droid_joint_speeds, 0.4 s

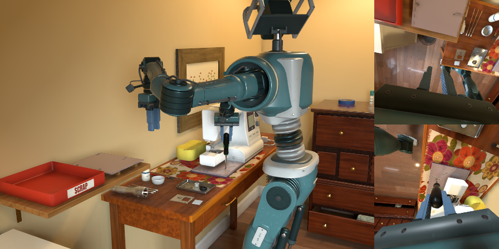R joints 92 38 -115 134 -111 87 164, 307 -174 950, 12 -24 -96, 90 43 0, 25. L joints 79 76 -66 123 95 -103 46, 357 328 1098, 0 0 -100, -1 -100 0, 23. Torso joints 472. Base. Camera -393 1389 1382, 49 -85 -21, -87 -50 -2

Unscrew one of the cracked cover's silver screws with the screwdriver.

[-0.03, 0.01, -0.02, -0.02, -0.04, -0.02, -0.01, 1.00, 0.00, 0.00, 0.00, 0.00, 0.00, 0.00, 0.00, 0.79, 0.000, 0.000, 0.000, 0.000]
